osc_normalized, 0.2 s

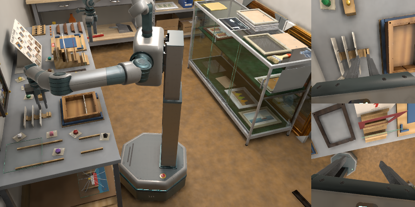R 482 -361 254, 0 0 -100, 0 -100 0, 128. L 671 259 79, -1 -1 -100, -94 -35 1, 26. Base. Camera -65 1553 1190, 3 -78 -63, -100 -5 2

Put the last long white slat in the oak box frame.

[0.000, 0.000, 0.000, 0.000, 0.000, 0.000, -1.00, 0.082, 0.031, -0.031, 0.000, 0.000, 0.000, 0.60, 0.000, 0.000, 0.000]
